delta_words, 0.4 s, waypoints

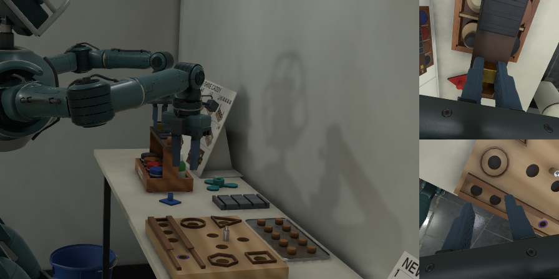R -39 387 1543, 1 100 1, 85 0 -52, 39. L -143 412 2138, 0 100 -1, -97 -1 -23, 15. Base. Camera 574, 1 21 98, 100 -5 0

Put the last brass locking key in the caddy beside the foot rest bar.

R right 0 open 1 L left 3 down 1 away 11 tipaway 0 close 15 B500500500
